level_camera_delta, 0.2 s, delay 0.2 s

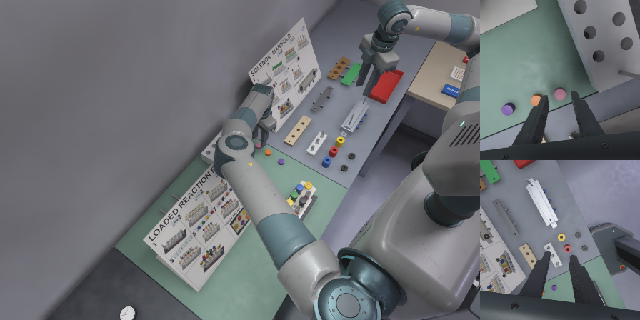R 406 773 771, 0 100 0, 32 0 -95, 36. L 63 1044 752, 0 100 0, -64 0 77, 42. Base. Camera 1095, -1 85 53, 100 1 0

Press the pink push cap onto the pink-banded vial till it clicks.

R500500500500500500500 L504529503 B500500500
